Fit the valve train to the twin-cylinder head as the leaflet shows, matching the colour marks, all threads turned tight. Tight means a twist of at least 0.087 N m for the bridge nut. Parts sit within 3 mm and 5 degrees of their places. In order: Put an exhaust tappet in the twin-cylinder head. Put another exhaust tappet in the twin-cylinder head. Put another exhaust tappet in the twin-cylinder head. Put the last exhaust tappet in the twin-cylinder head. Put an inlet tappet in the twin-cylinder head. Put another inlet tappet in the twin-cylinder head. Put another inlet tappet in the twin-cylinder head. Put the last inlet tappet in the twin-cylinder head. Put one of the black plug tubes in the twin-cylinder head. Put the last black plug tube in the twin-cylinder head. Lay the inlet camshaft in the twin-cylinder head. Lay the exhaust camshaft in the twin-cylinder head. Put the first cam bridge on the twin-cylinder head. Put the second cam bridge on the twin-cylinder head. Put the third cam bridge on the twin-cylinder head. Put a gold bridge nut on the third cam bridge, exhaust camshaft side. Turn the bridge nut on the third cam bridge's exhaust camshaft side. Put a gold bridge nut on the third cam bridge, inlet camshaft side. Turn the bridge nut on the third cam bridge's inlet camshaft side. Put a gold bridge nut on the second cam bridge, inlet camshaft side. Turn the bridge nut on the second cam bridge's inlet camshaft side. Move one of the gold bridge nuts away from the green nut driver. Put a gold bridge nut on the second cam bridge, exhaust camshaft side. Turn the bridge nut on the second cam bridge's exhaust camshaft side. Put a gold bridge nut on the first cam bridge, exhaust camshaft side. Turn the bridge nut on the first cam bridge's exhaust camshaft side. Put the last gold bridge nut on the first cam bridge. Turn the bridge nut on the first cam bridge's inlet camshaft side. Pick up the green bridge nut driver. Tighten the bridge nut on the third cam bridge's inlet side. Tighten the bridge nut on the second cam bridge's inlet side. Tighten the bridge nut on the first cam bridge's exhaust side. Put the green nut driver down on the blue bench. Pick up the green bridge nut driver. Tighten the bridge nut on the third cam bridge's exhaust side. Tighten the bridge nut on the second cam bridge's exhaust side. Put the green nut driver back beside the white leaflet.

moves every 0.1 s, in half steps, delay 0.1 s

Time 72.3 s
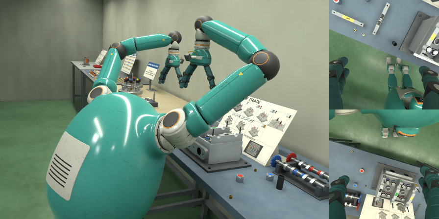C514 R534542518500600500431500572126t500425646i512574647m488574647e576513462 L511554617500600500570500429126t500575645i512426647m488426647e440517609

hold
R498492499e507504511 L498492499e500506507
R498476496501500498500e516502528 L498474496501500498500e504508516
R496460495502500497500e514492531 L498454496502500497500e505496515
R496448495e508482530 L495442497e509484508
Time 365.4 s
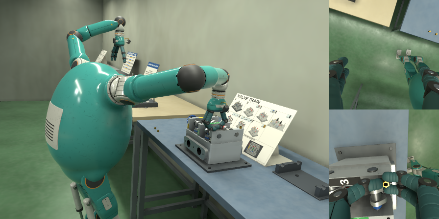C514 R560591540500600501404500471000t500491629i512505630m488506630e523527474 L426535708500600500562500422126t500575645i512426647m488426647e362507683

R500500496500604500500i500496498
R497498497500604500500m500497498
R497498497500606500500t500504498
R496500498500606500500
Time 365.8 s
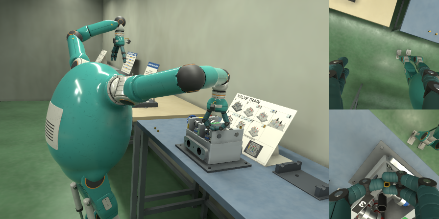C514 R560591539500600500412500548000t500492629i512504630m488504630e523527473 L426535708500600500562500422126t500575645i512426647m488426647e362507683

R496500498500604500500
R496500500502604501500
R497498503502604501500
R497498503500606500500
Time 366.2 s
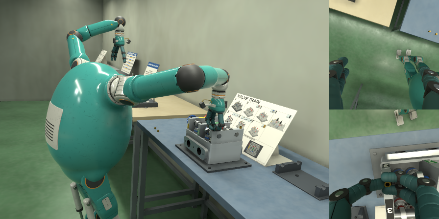C514 R560591538500600500473500596000t500492629i512503629m488503629e522527473 L426535707500600500562500422126t500575645i512426647m488426647e362507683

R497500503500606500500
R498500504500606500500
R499498506500606500500
R500498504500604500500
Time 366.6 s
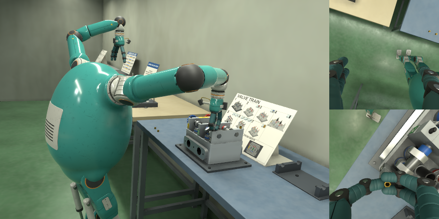C514 R559591538499600500551500586000t500492629i512503629m488503629e522527473 L426535707500600500562500422126t500575645i512426647m488426647e362507683

R502500505501606498500
R502500505501604498500
R504498506500604500500
R505498504500604500500
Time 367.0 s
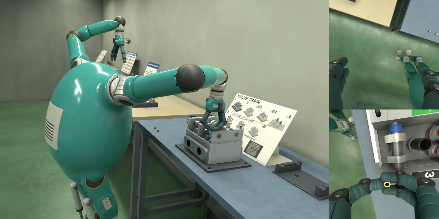C514 R558591539500600500597500524000t500492629i512503629m488503629e522527473 L426535707500600500562500422126t500575645i512426647m488426647e362507683

R505500504500606500500
R507500503501606498500
R507498503501606498500
R506498501500604500500
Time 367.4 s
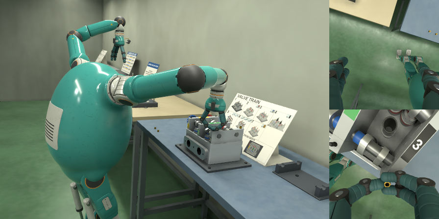C514 R558592540500600500585501447000t500492629i512503629m488503629e523528473 L426535708500600500562500422126t500575645i512426647m488426647e362507683

R506500501500604500500e502494505
R507500499500606500500
R507498499500602500500t500504498m500498500
R505498498500564500500t500501498i500502500m500502500
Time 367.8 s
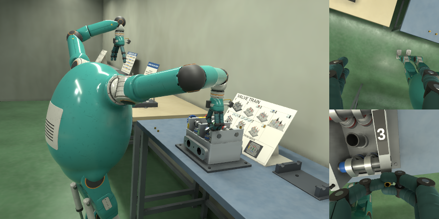C514 R559591541500600500513500401000t500492629i512502629m488503629e523527474 L426535708500600500562500422126t500575645i512426647m488426647e362507683

R503500497500522500500t500496500i500508501m500508501
Rt500492501i500512501m500512501
Rt500492502i500512502m500512502
Rt500494501i500510502m500510502
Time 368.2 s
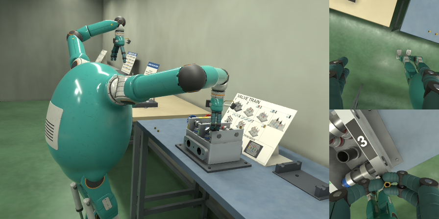C514 R559591541500600500494500400002t500489629i512508629m488508629e523527474 L426535708500600500562500422126t500575645i512426647m488426647e362507683

Rt500498500i500505501
Ri500501500m500501500
Ri500499500m500499500
hold
hold
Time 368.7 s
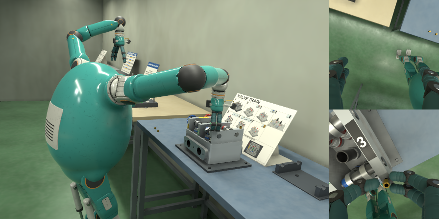C514 R560591540500600500494500400015t500484629i512516631m488516631e523527474 L426535708500600500562500422126t500575645i512426647m488426647e362507683

R499498484
R500498471
R511500485
R523502504
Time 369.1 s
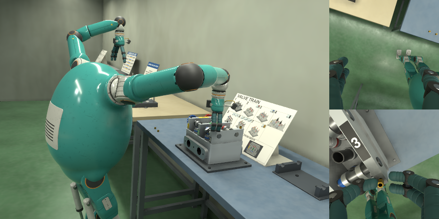C514 R560591538500600501495501400018t500481631i512515631m488515631e521526472 L426535708500600500562500422126t500575645i512426647m488426647e362507683

R520502520
R508500530
R489500530
R474500523
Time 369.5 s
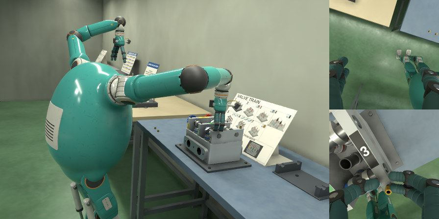C514 R562591542500600500494500400017t500484630i512515631m488521632e526528476 L426535707500600500562500422126t500575645i512426647m488426647e362507683

R465500510m500494498
R467500496m500491497
R476500480m500495498
R480500471i500498499m500499500
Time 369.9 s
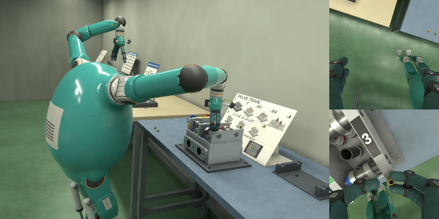C514 R558591542500600500495500400015t500484629i512518632m488515630e524528475 L427535708500600500562500422126t500575645i512426647m488426647e362507683

R502498470i500497498
R523500478
R535502496i500499500m500501500
R543502506
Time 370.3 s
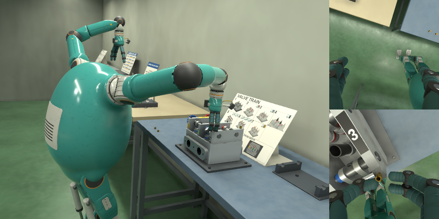C514 R558591537499600501495501400017t500481631i512515630m488514631e520526472 L425535708501600500562499422126t500575645i512426647m488426647e362507683

R529504518
R508500530
R486498531
R474498523
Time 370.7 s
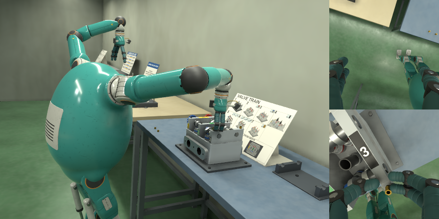C514 R563591541500600500495500400016t500484630i512515631m488519632e525528476 L426535707500600500562500422126t500575645i512426647m488426647e362507683

R466500511m500494498
R469500495m500491497
R475502478m500494498
R477500468i500502500m500498499
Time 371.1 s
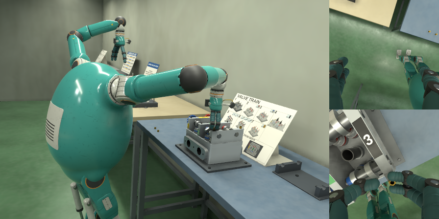C514 R559591542501600501495501400013t500484629i512513630m488515630e524528475 L427535708500600500562500422126t500575645i512426647m488426647e362507683

R489500466m500501500
R511498476i500504501
R531500494i500501501
R541504507
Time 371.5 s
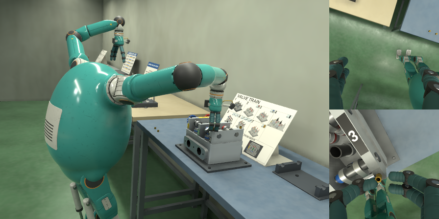C514 R558591537500600501495501400018t500480631i512515631m488514630e520526472 L425535708501600500562499422126t500575645i512426647m488426647e362507683

R527504519t500504498i500499500
R506500529
R487498529
R474498523
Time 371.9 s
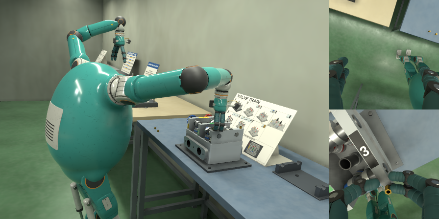C514 R563591541500600500494500400016t500484629i512515631m488519632e525529476 L426535707500600500562500422126t500575645i512426647m488426647e362507683

R468500512m500494498
R469500495t500499500m500492497
R475500478m500494498
R477500468m500498500
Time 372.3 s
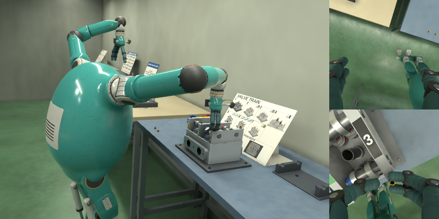C514 R559591542501600501495501400013t500484629i512513630m488515630e524528475 L427535708500600500562500422126t500575645i512426647m488426647e362507683

R489500466i500504500m500501500
R513498477i500503500m500502501
R531500494t500501500i500501500
R541504507
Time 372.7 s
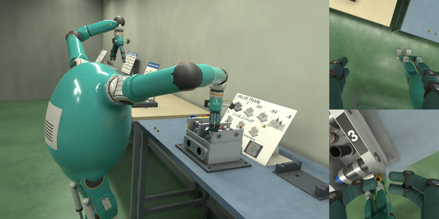C514 R558591537500600501495501400018t500480631i512515630m488514630e520526472 L425535708501600500562499422126t500575645i512426647m488426647e362507683

R528504520t500505498
R506498529
R487496529t500501500
R474500523t500499500
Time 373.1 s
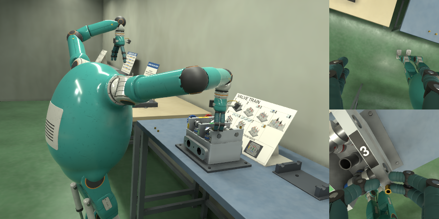C514 R563591541500600500494500400015t500485629i512515630m488519632e525529476 L426535707500600500562500422126t500575645i512426647m488426647e362507683

R468502512m500494497
R469500495m500492496
R475500478m500494497
R477500468m500497499
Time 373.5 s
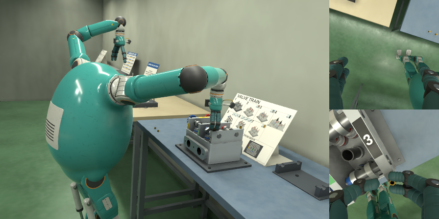C514 R559591542501600501495501400013t500484629i512513630m488515630e524528475 L427535708500600500562500422126t500575645i512426647m488426647e362507683

R488498468m500500501
R511498476i500503501m500502501
R531502494m500502501
R541504507t500503499
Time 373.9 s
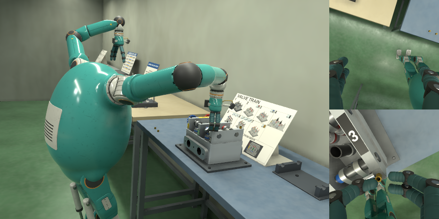C514 R558591537500600501495501400017t500480631i512515630m488514630e520526472 L425535708501600500562499422126t500575645i512426647m488426647e362507683

R527504519t500505499i500499500
R506500529t500502499i500499500
R487496529
R474498523t500499500
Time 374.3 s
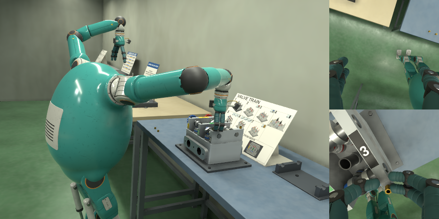C514 R563591541500600500494500400015t500485629i512515630m488519632e525529476 L426535707500600500562500422126t500575645i512426647m488426647e362507683

R468502512m500494498
R469500495m500492497
R475500478m500494498
R477502468i500501500m500498499
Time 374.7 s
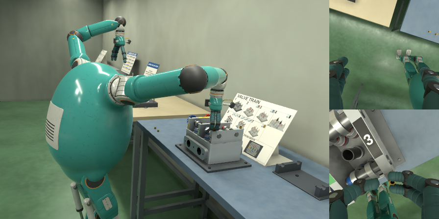C514 R559591542501600501495501400013t500484629i512513630m488515630e524528475 L427535708500600500562500422126t500575645i512426647m488426647e362507683

R489500466i500504501m500501500
R505498474i500506502
R529500494i500502501
R539504507t500504498
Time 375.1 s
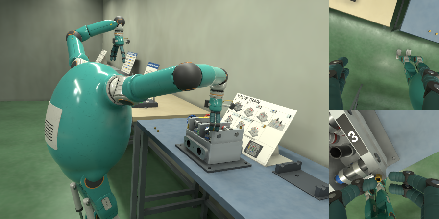C514 R558591537500600501495501400019t500480631i512515631m488515630e520526472 L425535708501600500562499422126t500575645i512426647m488426647e362507683

R528504520t500505498i500499500
R506500529
R487498529t500501500
R474498523m500498500
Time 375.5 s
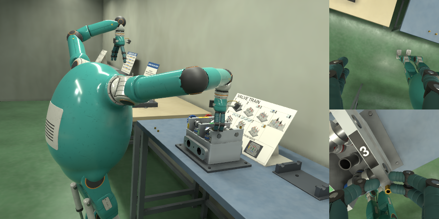C514 R563591541499600500494500400015t500485629i512515631m488518631e525529476 L426535707500600500562500422126t500575645i512426647m488426647e362507683

R468500512
R469500497m500492498
R474500479t500499500m500494498
R477500468m500497498
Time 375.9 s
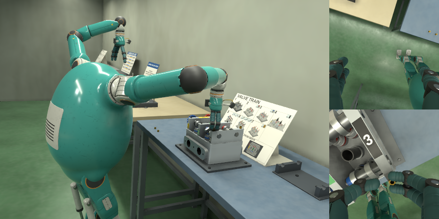C514 R559591542501600501495501400013t500485629i512513630m488515631e524528475 L427535708500600500562500422126t500575645i512426647m488426647e362507683

R489498466m500500499
R505498474i500504500m500502500
R517500488i500502500m500502501
R515504491t500504499i500501500
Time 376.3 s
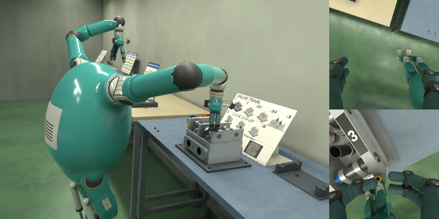C514 R558591537500600501495501400018t500480631i512515630m488514630e520526472 L425535708501600500562499422126t500575645i512426647m488426647e362507683

Rt500505498
Rt500506497
Rt500507497
R506502496t500509497
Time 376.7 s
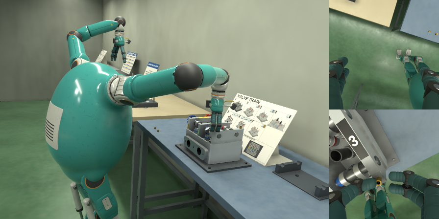C514 R559591537500600501495501400019t500479631i512515630m488515630e520526472 L426535708500600500562500422126t500575645i512426647m488426647e362507683

R519502502t500509496
R527500508t500509496
R520500520t500507496
R504500530t500502499
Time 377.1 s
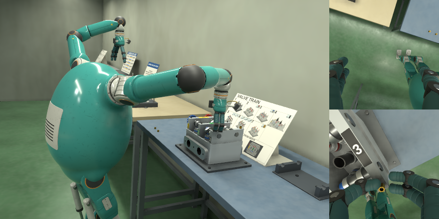C514 R563591539499600500494500400011t500487628i512515630m488515630e523528474 L426535707500600500562500422126t500575645i512426647m488426647e362507683

R487500529t500497501e513500515
R472500523t500496502
R465500510t500496502m500494498
R471502491m500491497
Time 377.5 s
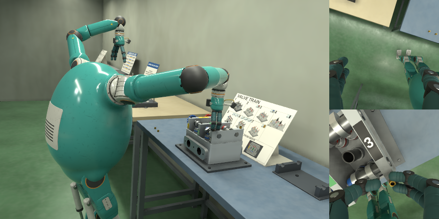C514 R559591543500600500495500400015t500486628i512516631m488519632e526528476 L426535707500600500562500422126t500575645i512426647m488426647e362506682

R476502476499500502500i500499500m500496499
R480502467m500499500
R491500467i500504502m500501500
R514498480
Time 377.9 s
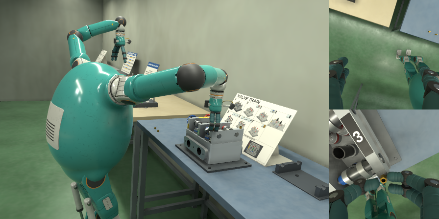C514 R557591538500600500495500400013t500484630i512513630m488514630e522526473 L426535708500600500562500422126t500575645i512426647m488426647e362506682

R535500496i500501500
R540502509
R524502520t500504498
R502500529
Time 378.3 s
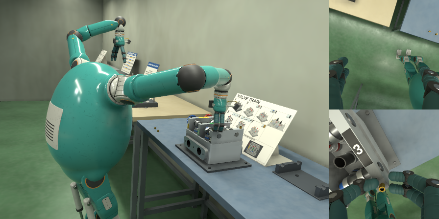C514 R563591539500600500495500400015t500483630i512515631m488515630e523527474 L426535708500600500562500422126t500575645i512426647m488426647e362506682

R484498530
R472500523t500500501
R467502509t500499500m500493498
R471500491m500492497
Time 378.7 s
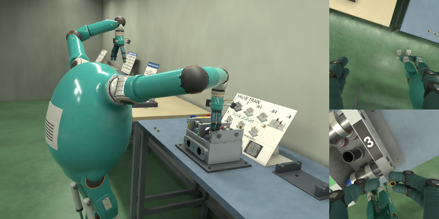C514 R559591543500600500495500400016t500484630i512515631m488519632e526529476 L426535707500600500562500422126t500575645i512426647m488426647e362506682

R476500476
R480500467m500499500
R491500467m500501500
R516496479
